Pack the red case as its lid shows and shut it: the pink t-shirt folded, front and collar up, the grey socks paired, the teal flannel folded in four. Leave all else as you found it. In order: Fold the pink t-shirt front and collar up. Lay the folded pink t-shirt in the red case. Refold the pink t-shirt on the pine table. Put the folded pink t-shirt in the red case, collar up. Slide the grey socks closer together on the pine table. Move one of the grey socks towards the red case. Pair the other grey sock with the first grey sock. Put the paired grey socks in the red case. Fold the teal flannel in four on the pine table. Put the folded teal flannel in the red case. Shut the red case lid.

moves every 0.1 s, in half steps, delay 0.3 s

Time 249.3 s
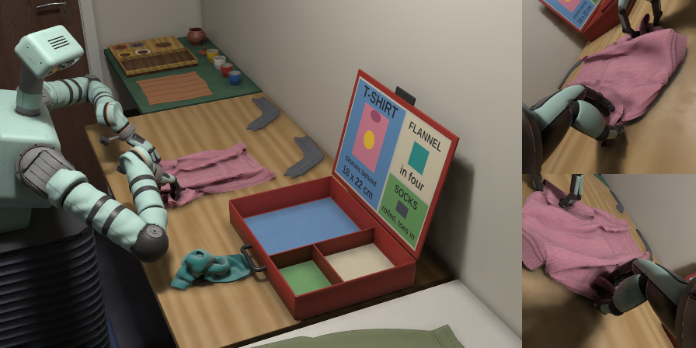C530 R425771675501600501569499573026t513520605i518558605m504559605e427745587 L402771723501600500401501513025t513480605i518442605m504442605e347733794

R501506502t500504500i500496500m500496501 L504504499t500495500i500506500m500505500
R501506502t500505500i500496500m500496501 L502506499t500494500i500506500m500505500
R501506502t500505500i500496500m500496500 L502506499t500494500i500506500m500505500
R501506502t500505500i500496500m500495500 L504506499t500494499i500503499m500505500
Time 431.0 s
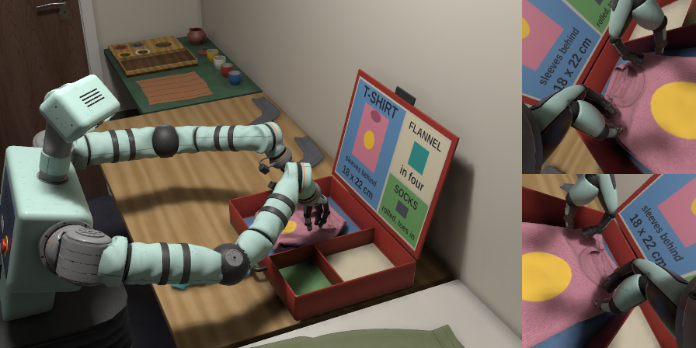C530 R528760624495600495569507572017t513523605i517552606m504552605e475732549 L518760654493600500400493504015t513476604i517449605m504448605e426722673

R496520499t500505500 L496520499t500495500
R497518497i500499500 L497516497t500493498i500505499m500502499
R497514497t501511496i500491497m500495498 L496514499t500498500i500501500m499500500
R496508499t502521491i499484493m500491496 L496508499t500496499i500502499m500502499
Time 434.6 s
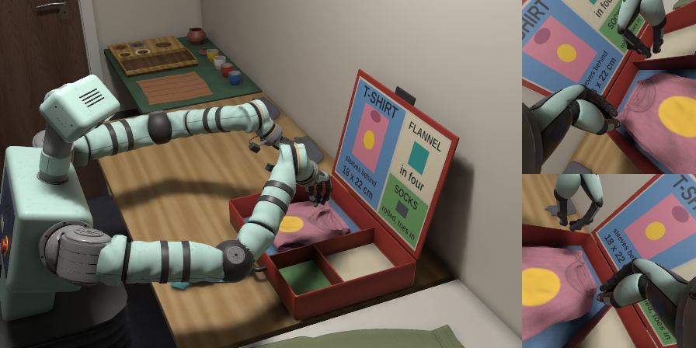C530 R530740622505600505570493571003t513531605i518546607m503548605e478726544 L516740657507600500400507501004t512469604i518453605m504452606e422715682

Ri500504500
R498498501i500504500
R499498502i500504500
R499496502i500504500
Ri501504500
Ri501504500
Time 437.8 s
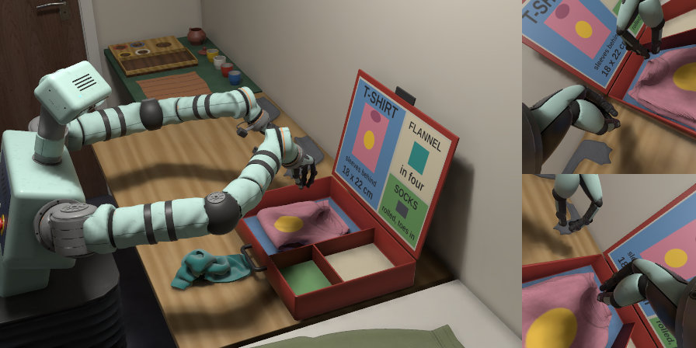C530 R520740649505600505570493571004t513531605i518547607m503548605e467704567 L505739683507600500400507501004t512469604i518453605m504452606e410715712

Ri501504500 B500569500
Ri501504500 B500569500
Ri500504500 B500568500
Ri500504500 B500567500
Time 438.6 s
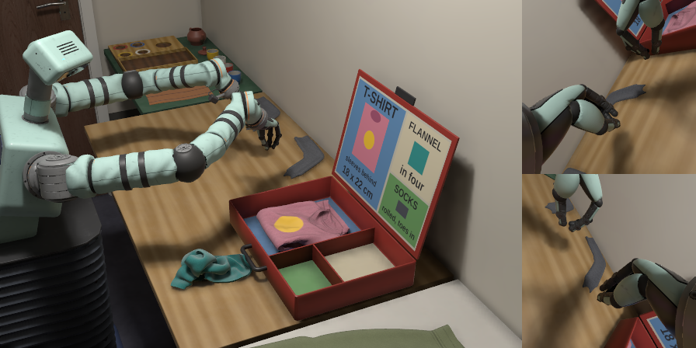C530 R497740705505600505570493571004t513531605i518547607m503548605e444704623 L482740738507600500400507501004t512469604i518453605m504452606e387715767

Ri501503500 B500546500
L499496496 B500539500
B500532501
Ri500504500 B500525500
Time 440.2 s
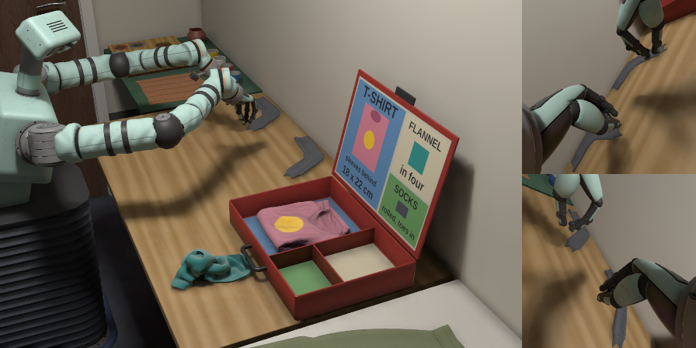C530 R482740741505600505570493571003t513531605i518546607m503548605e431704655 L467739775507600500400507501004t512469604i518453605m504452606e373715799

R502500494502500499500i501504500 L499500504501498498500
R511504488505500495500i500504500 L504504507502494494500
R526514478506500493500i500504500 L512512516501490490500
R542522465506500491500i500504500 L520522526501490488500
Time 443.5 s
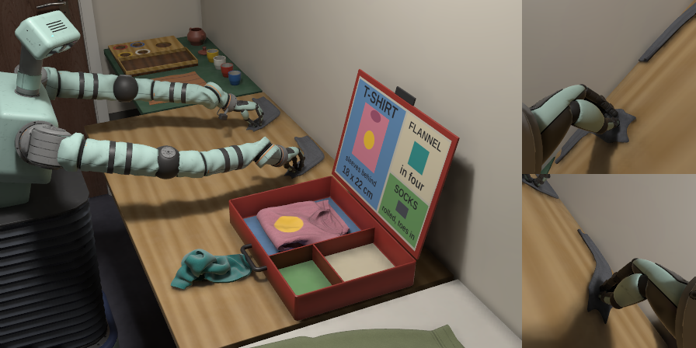C530 R519771717526593526565464566001t512534603i518547607m503548605e429730654 L488771796535593511411537473001t513466604i518453605m504452606e377730787

R449502481497508505500i501504500 L459500473498508506500t500506502e479506532
R445502480497508505500t501491502i501503500 L460500471498508506500t500506502e479506532
R445502480497506505500 L460500471498508506500e481510524
R449504481496506507500i500504500 L462502472498508508500t500506501e482510520
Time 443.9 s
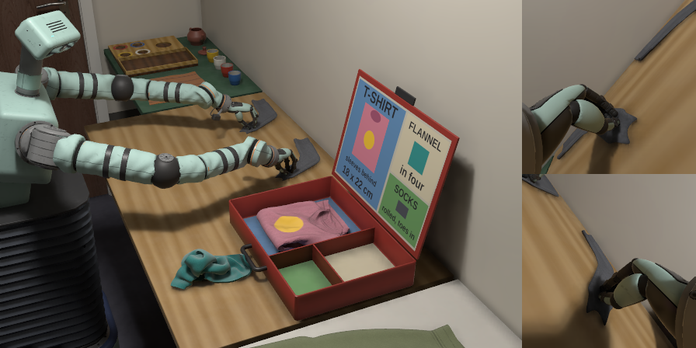C530 R511771713525594522570467564002t512533604i517547607m503548605e429726639 L482771791532594509409533477003t513468604i518453605m504452606e372733796

R455504482496508507500t501492502i500504500 L465502474496506507500e486506515
R461506484497506505500i500504500 L469502477497506505500
R468506488497506505500i500504500 L475502483499506504500
R477504492i500504500 L484502490499506504500t500506502
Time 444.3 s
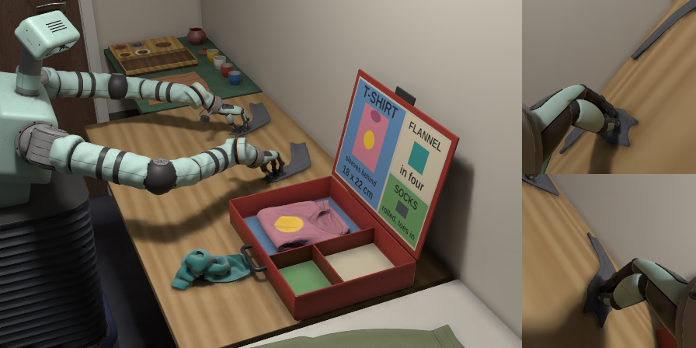C530 R501771709523596519574470560004t513531604i518547607m503548605e427724629 L474771785529596506406529482003t513468604i518453605m504452606e367735801

R486504496497502503500i500504500 L491502494499504504500
R492504498498502501500i501504500 L495502497t500507502
Ri501504500
Ri501504500
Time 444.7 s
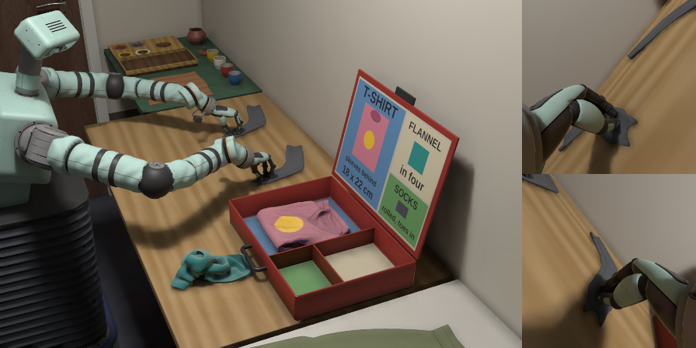C530 R495771707521596516577473558004t513531604i517547607m503548605e426724626 L469771782527596504405527485003t513468604i518453605m504452606e366735803

Ri500504500 Lt501508501
R495504497499500502500i500504500 L495502497499502502500
R489504493499502502500i500504500 L489502493t501509501
R480504489497504503500i500504500 L481502487499504502500
R471504486i500504500 L471502478501506504500t501508502
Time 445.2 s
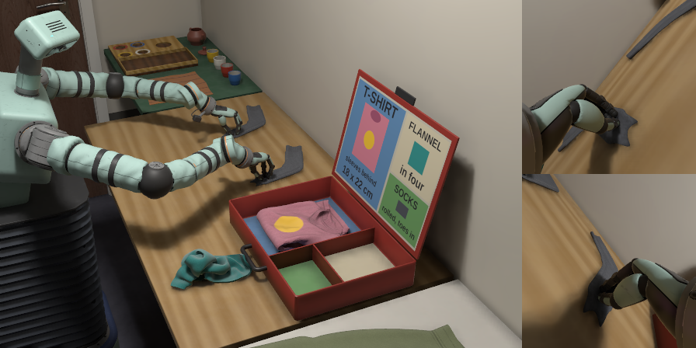C530 R495771707521597515577474558004t513531604i518547607m503548605e426724625 L469771781526597504405526486003t512468604i518453605m504452606e366735803

R461504482497502503500i500504500 L462502472500506506500t501505501i500501499m500501499
R455504476497504505500i501504500 L457502466498506506500t501496499i500504499m500503499
R451504473497504505500t500493502i501504500 L452502463498506506500t501490497i499507498m500504498
R447504472497504505500i501504500 L448500460498506506500t502487495i499509496m500505497
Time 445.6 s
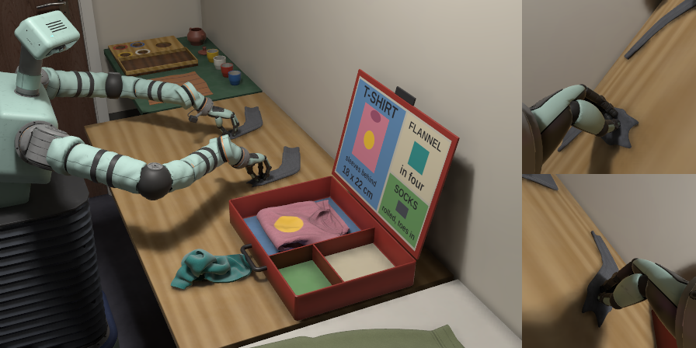C530 R491771704520597514579476556004t513531604i517547607m503548605e425723621 L464771778524597503404524489005t513470604i518453605m504452606e363736806

R444504471497504505500i500504500 L447498457498508506500t501490496i499507497m500504498e489500512
R444504469496504507500i500504500 L447496457500508506500t501494498i500505498m500501500
R448504470496504507500i500504500 L448498460500508506500t501496499i500504499
R450504470497504505500i500504500 L452498463498508506500t501497499
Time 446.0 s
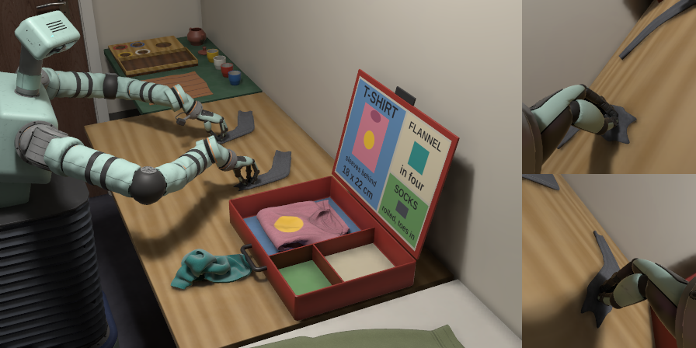C530 R480771698517598511581479554004t513531605i518547607m503548605e421721613 L454772769520598501402520493000t513463602i517457604m504457603e360737809

R451504473497504505500t499494501i500504500 L455498466498506506500t501499500i500503499
R453504473498504506500i500504500 L457498466t501501501i500502500m500500501
R452504471499502504500i501504500 L456498464499504504500t501502501i500501500m500499501
R448504470497502503500i501503500 L454498463501504504500t501502501
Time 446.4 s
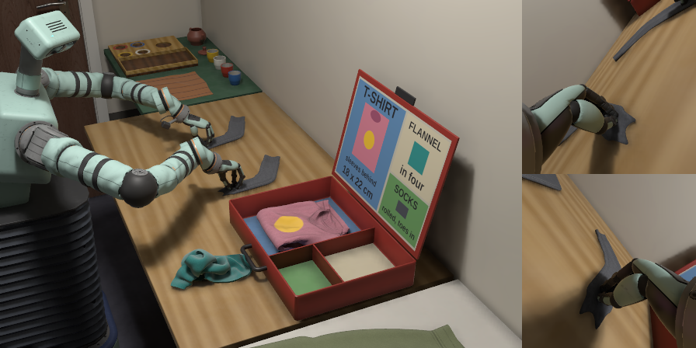C530 R469771692514599508584483552005t513530605i517547607m503548605e417718606 L443772761516599500401516499000t512463602i518456605m503457604e358738810

R448504468497502505500 L454500463501504504500
R448504468i500504500 L454500463499504504500t501502501
R450504470499502504500i500504500e479476476 L455500466498504506500i499500500
R452504471498502506500t500495501i500504500 L459500469t500503501
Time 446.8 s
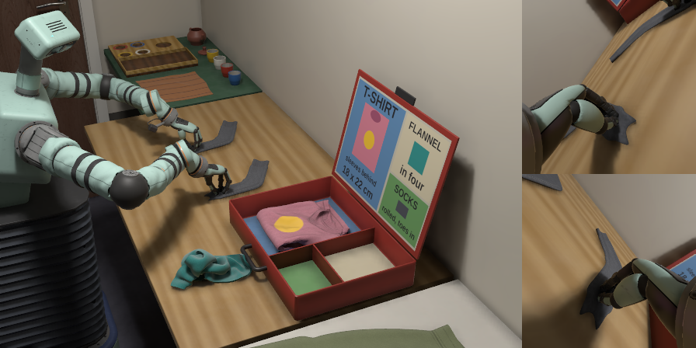C530 R459771686512599507585486551004t512530605i518547607m503548605e413714600 L434772753514599500401514501000t512465603i518456605m503456604e357740810

R457504474497502505500i500504500 L464500472501502504500
R463504476i500504500 L467500475501504504500e507498496
R470504482499502504500i500504500 L474500479t501503501i501500500
R478504488i501504500 L483500485499502502500
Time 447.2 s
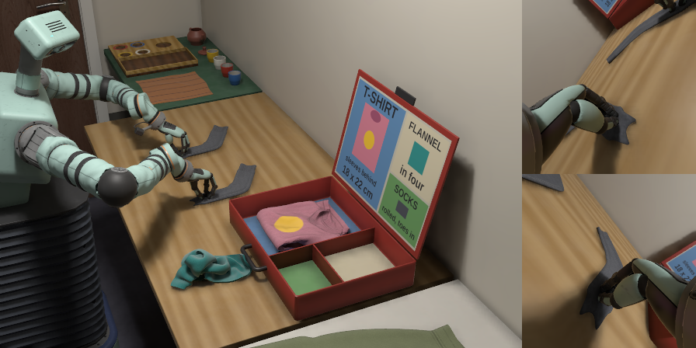C530 R450771679510599506586489550004t512531605i518547607m503548605e408709595 L424772745511599500401511503000t512465603i517456605m503456604e357741809

R487502493i501504500 L492500492499502502500
R493502496499500502500i500504500
Ri500504500
Ri500504500
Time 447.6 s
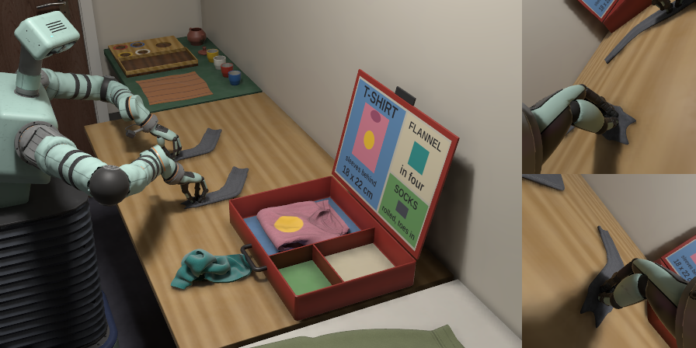C530 R445771676508600505587490549004t512531605i518547607m503548605e405707593 L420772741510600499401510506000t512465603i518456605m503456604e358740809

Rt500496501i500502499m500499500
R496500499t500490500i500505498m500504500 L498498501t501505501i500498500m500498501
R496496499t500483500i500512500m500510500 L498494499t501510501i500492500m500492501
R496490501t501477499i500515498m500513500 L500488500t500514502i500487501m500486501
R496484501t501481499m500510500 L499480502t500513501i500487500m500487500
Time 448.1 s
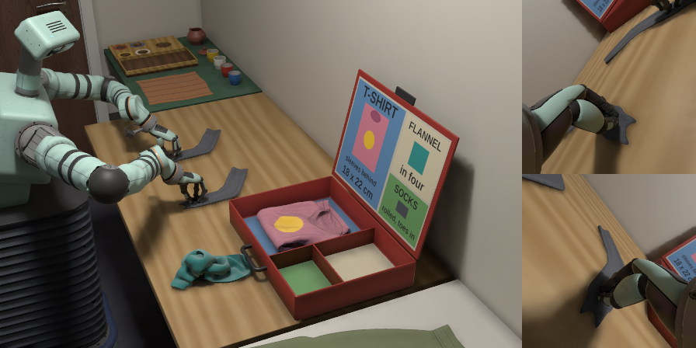C530 R444771676508600505587491549004t513531605i517546607m503548605e405707593 L419772741509600500401509506000t512465603i518456605m503456604e358740809

R496478499t500492499i500505499 L498476501500500500500
R496476499t499504500 L498476499
R494476507t499508500 L500478506499500502500
R492474514498500501500 L504478516501502504500
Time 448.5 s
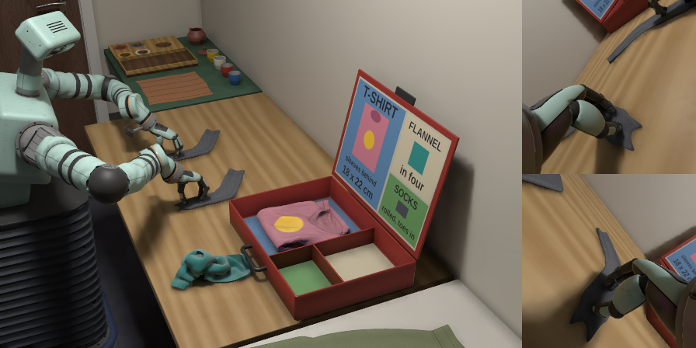C530 R444769676508600505587491549039t513509604i517561605m503561605e405705592 L420769741509600500401509506023t512479605i518443605m503443605e359738809

R489472528497498503500t500504500 L513476528501504504500
R483470541 L520474542499504504500
R478470552499500502500 L525474554499504504500
R474470561498500501500 L529476563501504504500
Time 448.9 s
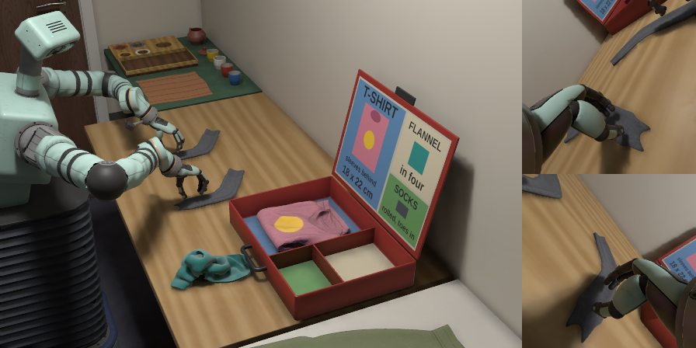C530 R443764678507600504587492549034t512515604i517561605m503562605e406704594 L421765743507600500400507507028t513481605i518441605m503441605e359734811

R470470567498498501500 L532478566
R469474571499498502500 L534480567501502502500
R472480569499500504500 L532484560501504504500
R473484565 L528488551501504504500
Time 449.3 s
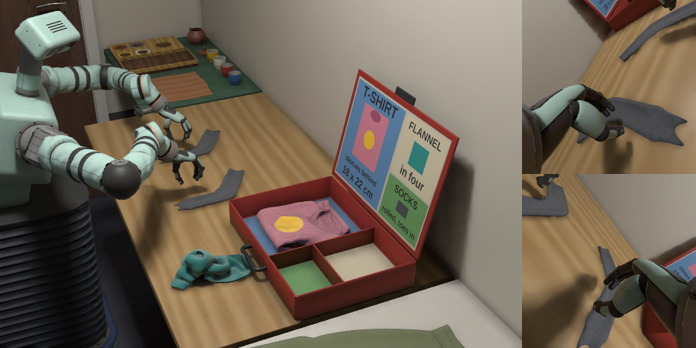C530 R439758690505600503586494550032t513517604i517561605m503562605e416708604 L427760756503600500401503510028t513481605i518440605m503441605e355730816

R474492561499500502500 L526492542
R476498562 L526496536500502500500
R475504566499502502500 L527500532
R474508570499504502500 L527504530
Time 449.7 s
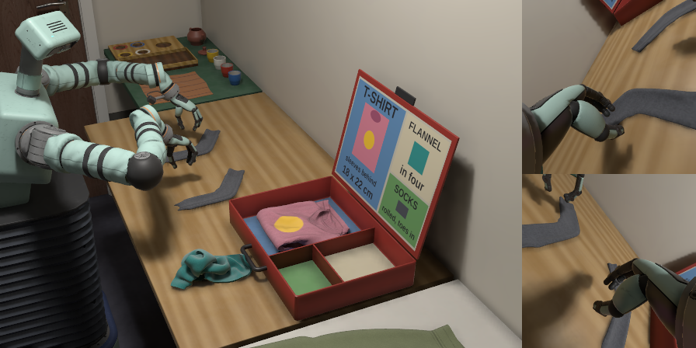C530 R433754705503600502586496550032t513517604i517561605m503562605e425711620 L434757768500600500401500513028t513481605i518440605m503441605e354727817

R473510572 L525506529500502500500
R475512572500502500500 L526508527
R476512568500504500500 L525508525
R477512566500504500500 L523508524501502498500
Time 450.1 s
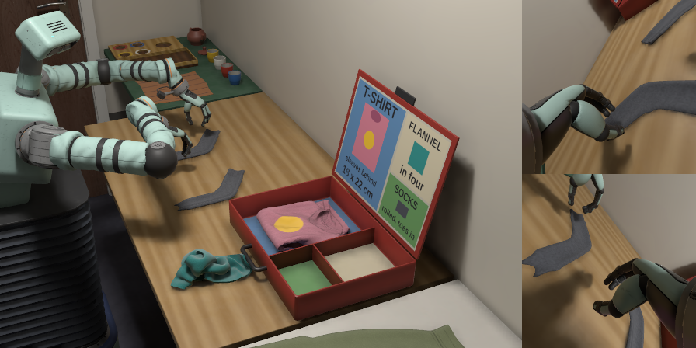C530 R428756720501600501587498549032t513517604i517561605m503562605e431714639 L441758776500600500401500514028t513481605i518440605m503441605e355728816

R479512559499502502500 L520506520
R481510549501502502500 L516506517
R487506536502502501500 L513502512
R490504524500502500500 L507500506502502499500
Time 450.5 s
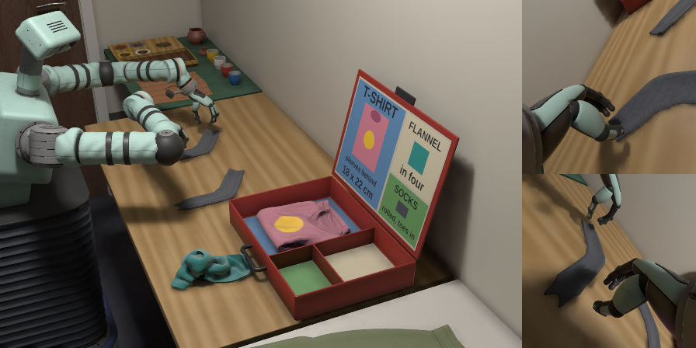C530 R423760735501600500589499546032t513517604i517561605m503562605e431715657 L446761781500600499401500516028t513481605i518440605m503441605e357729815

R493502513 L503500503
L500498500
hold
hold
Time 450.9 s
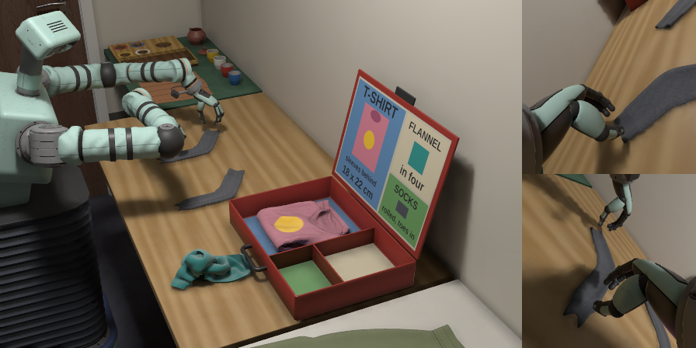C530 R420762743500600499589500545032t513517604i517561605m503562605e430716664 L449762784500600500401500517028t513481605i518440605m503441605e358729814

hold
R499500498 L499500498
R499506498 L499506498
R496512499500502500500 L498512499
